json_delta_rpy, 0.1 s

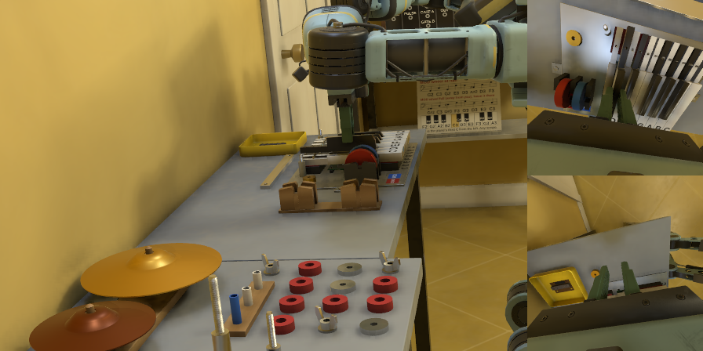R 470 -256 105, 1 0 -100, -100 -1 -1, 23. L 450 38 71, 1 0 -100, 0 -100 0, 10. Base. Camera 146 1732 468, 27 -93 -26, -96 -25 -11

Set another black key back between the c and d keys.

{"left": {"position": {"x": 0.0, "y": 0.0, "z": -2.3}, "grip": 0.00}}
